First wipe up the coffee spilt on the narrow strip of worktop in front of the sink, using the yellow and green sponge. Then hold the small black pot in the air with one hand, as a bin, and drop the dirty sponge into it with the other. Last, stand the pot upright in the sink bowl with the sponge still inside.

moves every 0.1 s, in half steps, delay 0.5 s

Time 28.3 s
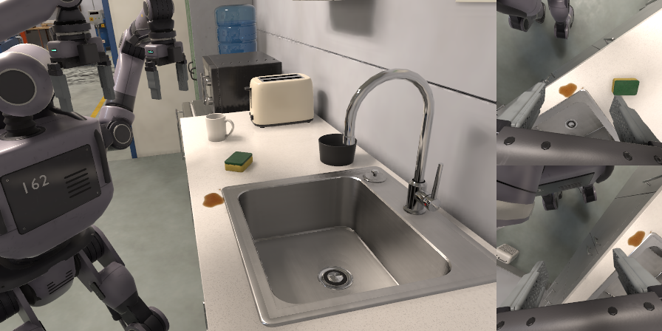C524 R413547449501600500555499583094e354522418 L445558507499600500555501583094e409530563

hold
R500494500 L500494500
R500480500e500482500 L500480500e500482500
R500464500e500464500 L500464500e500464500
R500452500e501454501 L500452500e500454500
R500448500e503458503 L500448500e500454497
R500452500e503458503 L500452500e500456497
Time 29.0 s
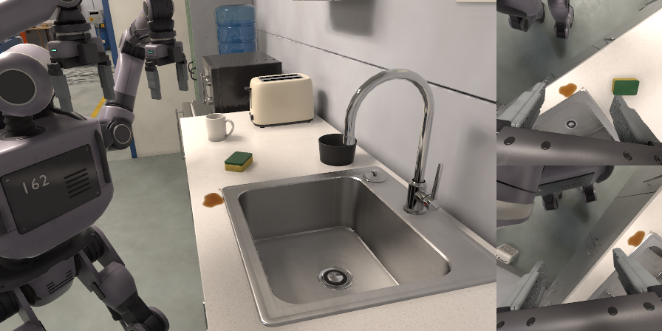C524 R413547449501600500555499583094e354522418 L445558507499600500555501583094e409530563

R500464500e499458499 L500462500e499458501
R500478500e494460494 L500478500e500468506
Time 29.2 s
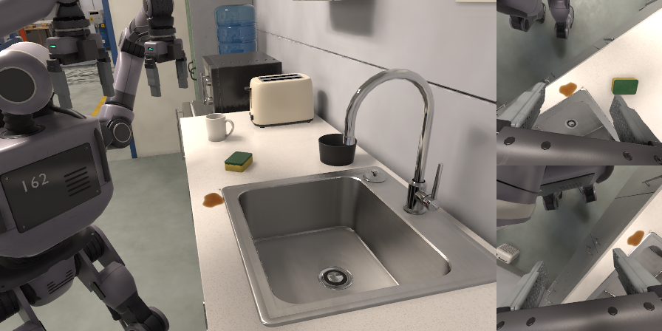C524 R413545449501600500555500583094e355521418 L445556507499600499555501583094e409529563

hold
hold
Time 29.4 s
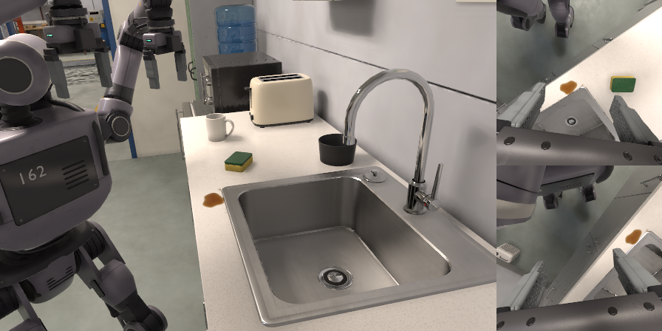C524 R413539449501600500555499583094e355516418 L445550507499600499555501583094e409524563

hold
hold
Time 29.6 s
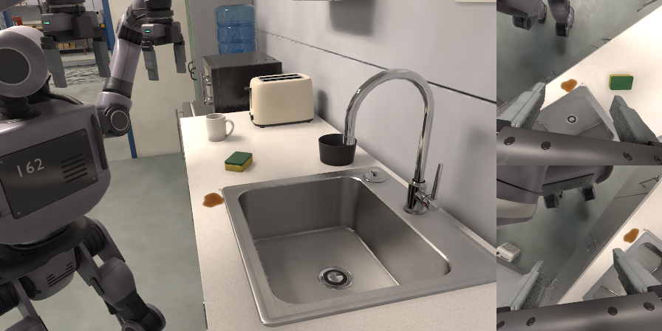C524 R413534449501600500555499583094e355512418 L445545507499600499555501583094e409519563

hold
L501500501
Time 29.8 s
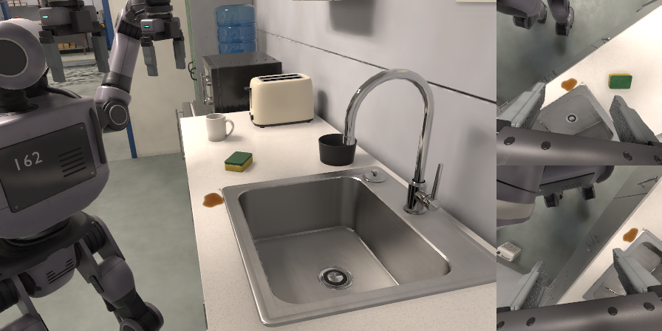C524 R413532449501600500555500583094e355507418 L445543507499600500555501583094e409515563

L504500507499494499500
L513500518496484499500
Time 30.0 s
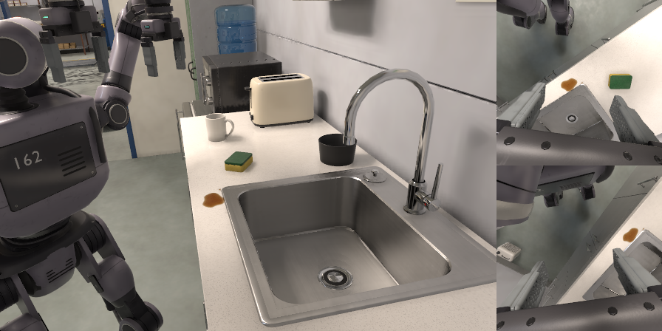C524 R413532449501600500555499583094e354506418 L445543507499600500555501583094e409515564

L522502532491474497500
L532504547487464499500
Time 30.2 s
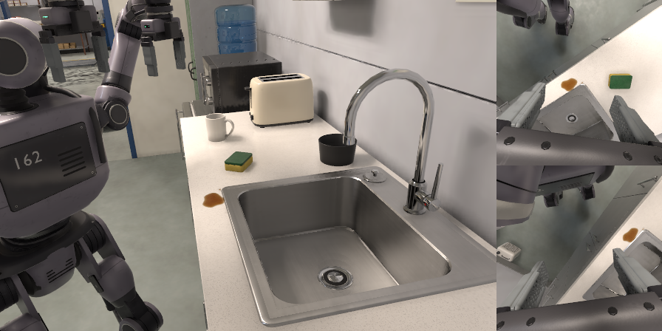C524 R413532449501600500555499583094e354507418 L445543507499600499555501583094e409515563

L538508561486454500500
L543516571484446502500
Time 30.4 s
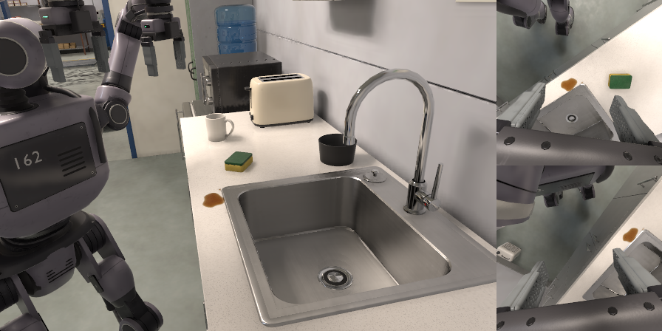C524 R413532449501600500555499583094e354507418 L445543507499600500555501583094e409515563

L546526577483440503500
L550538581480436506500
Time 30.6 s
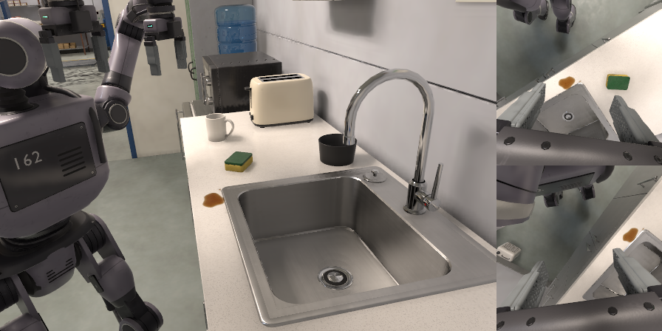C524 R413532449501600500555499583094e354507418 L447543510500600497549502587094e409516565

L551552582480434512500e508570552
L553566578482432516500e515578548
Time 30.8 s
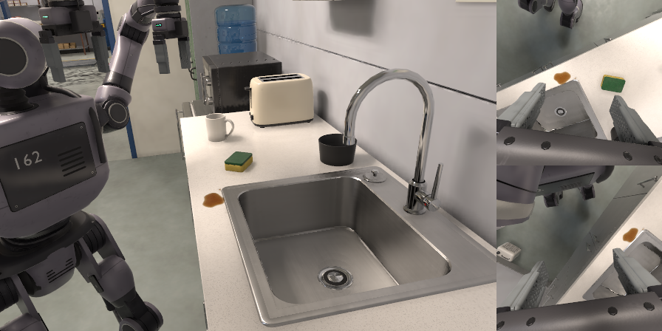C524 R413532449501600500555499583094e354507418 L449544514501600494540505592094e408519569

L552576567483434520500e519580541
L551584554486436523500e525578532
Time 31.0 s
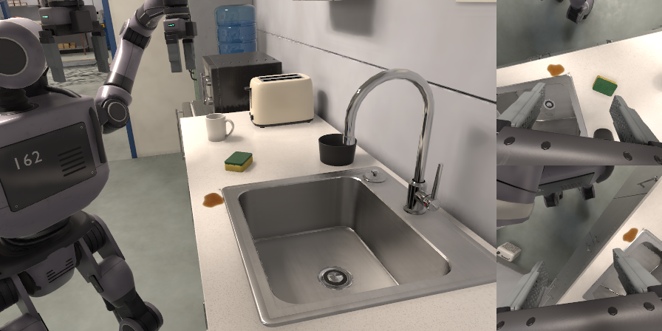C524 R413532449501600500555499583094e354507418 L455546523502599487516512598094e408523573

L548590540491442524500e530576523
L546594524493446524500e534574516
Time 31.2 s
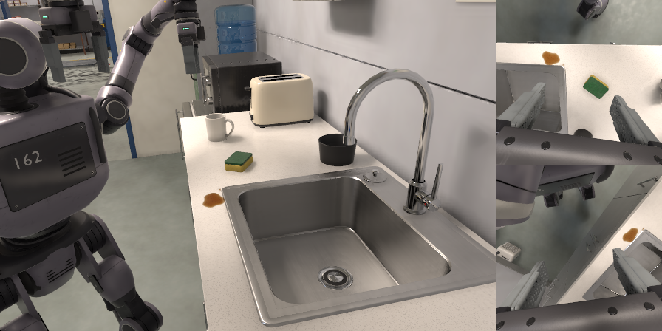C524 R413532449501600500555499583094e354507418 L460550531503598480492520598094e407529579

L543590510496452524500e540568508
L538586498499458524500e541560500
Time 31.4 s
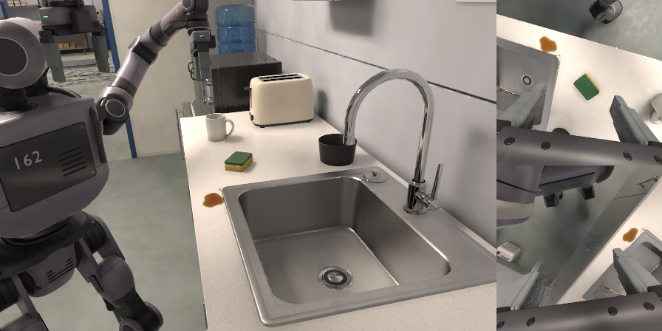C524 R413532449501600500555499583094e354507418 L464556537502597476473524593094e409537584

L534578488503464523500e541554495
L529566484506468520500e539544491
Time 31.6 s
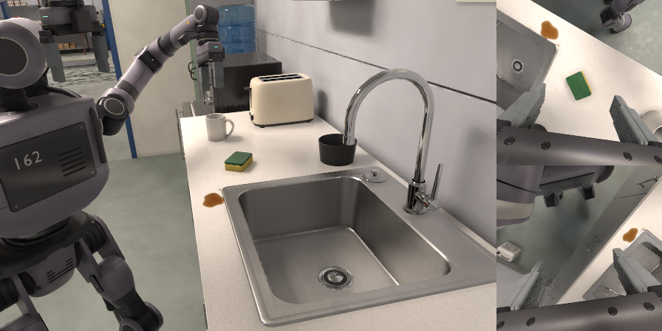C524 R413532449501600500555499583094e354507418 L471567544500595470445525580094e412546588

L525554482507474515500e536532488
L521544481506480511500e529526489
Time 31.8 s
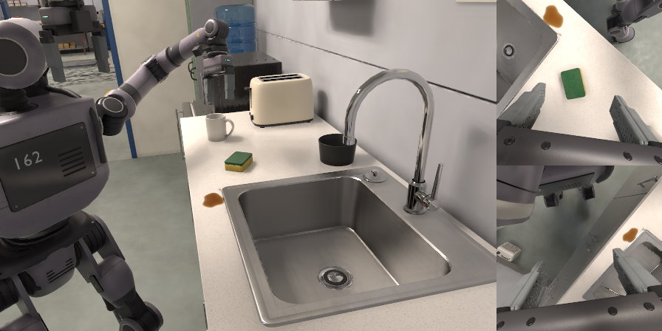C524 R413532449501600500555499583094e354507418 L475577546497595467429521568094e415554590

L517534483506484508500e524520490
L512524487506488506500e515510493
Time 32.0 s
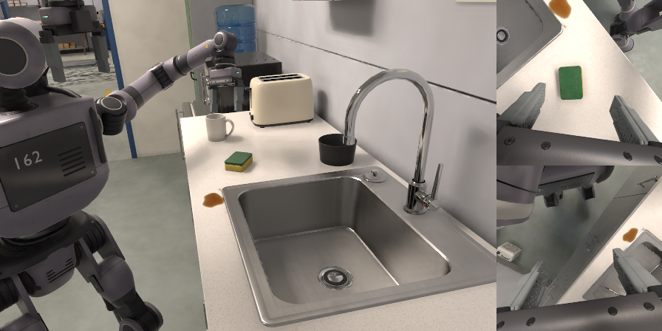C524 R413532449501600500555499583094e354507418 L479586545493594467419514557094e420560590

L506514494e510506496
L503504497
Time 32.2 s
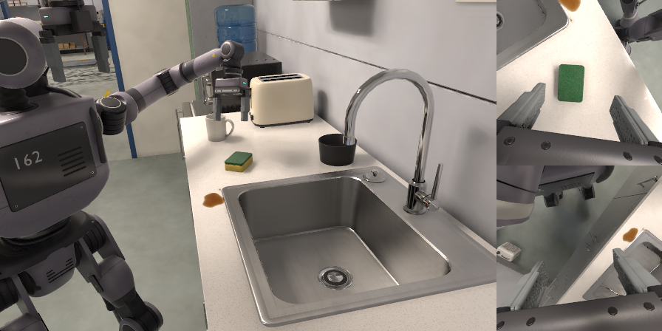C524 R413532449501600500555499583094e354507418 L482593543491594469412507547094e424565589

hold
hold
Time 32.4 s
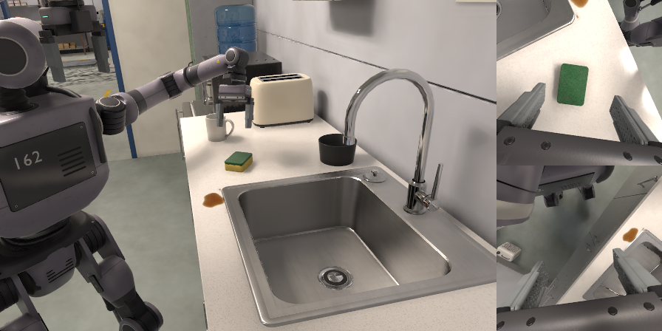C524 R413532449501600500555499583094e354507418 L484596542489595470410503543094e427568588

hold
L504514501503500500500
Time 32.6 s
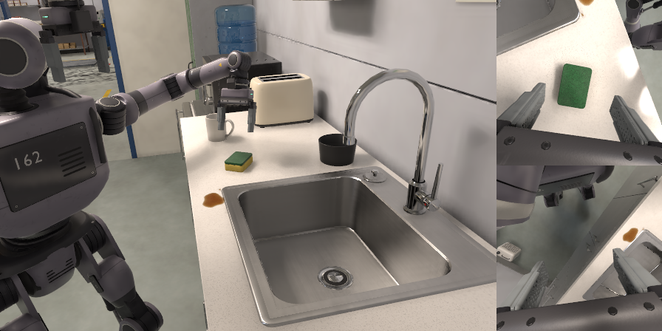C524 R413532449501600500555499583094e354507418 L485599540488595471408500539094e429569587

L510530504504500498500
L513544504504500498500
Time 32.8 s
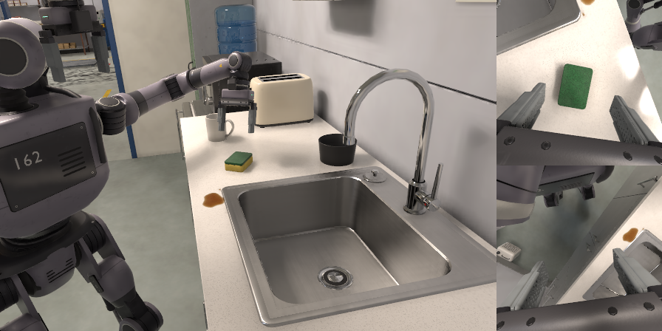C524 R413532449501600500555499583094e354507418 L485599540488595472408500538094e430570586

L514548505504498498500
L511544505504498498500
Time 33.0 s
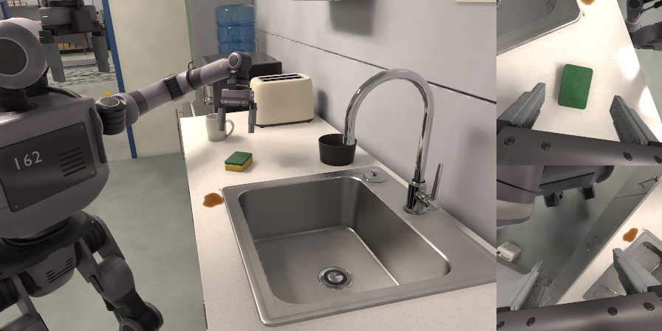C524 R413532449501600500555499583094e354507418 L486599540488595472408500538094e430570586

L510534504503500497500
L506520503
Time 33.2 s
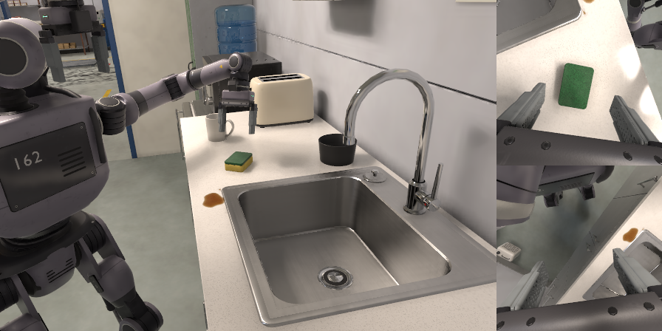C524 R413532449501600500555499583094e354507418 L486600540489595472408500538094e430570586

hold
hold
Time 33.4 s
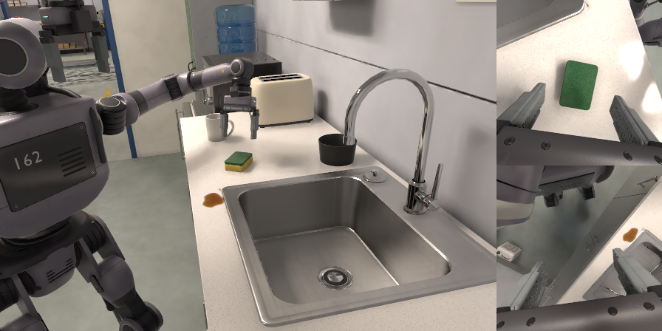C524 R413532449501600500555499583094e354507418 L488606540489596474407500538094e430570586

hold
L497514497
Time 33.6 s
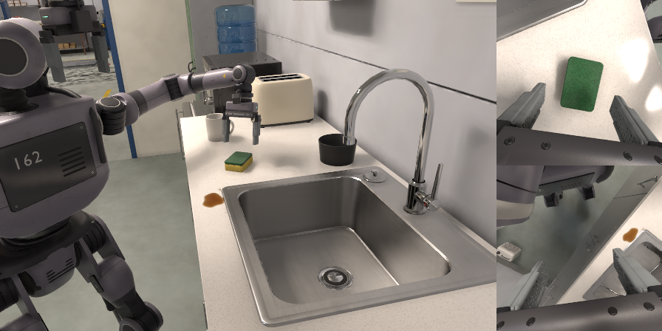C524 R413532449501600500555499583094e354507418 L488610541490596475407500537094e430570586

L493530496501502501500
L490548496501504501500
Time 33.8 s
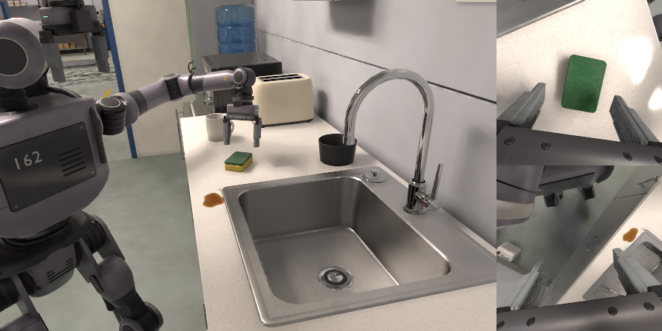C524 R413532449501600500555499583094e354507418 L489612541490597476407500538094e430570586

L491556497
L494548500
